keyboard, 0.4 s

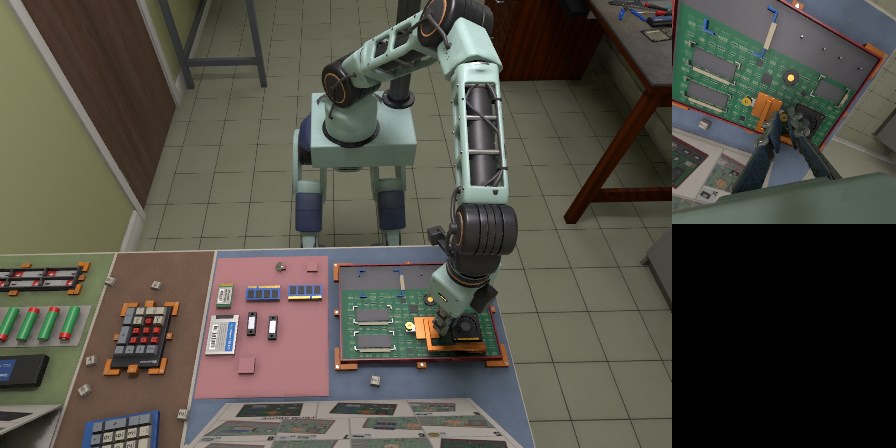R 186 748 337, 0 100 0, 76 0 65, 12. Base. Camera 1648, -1 80 60, 100 2 0

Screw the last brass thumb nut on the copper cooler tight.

> w1 z15
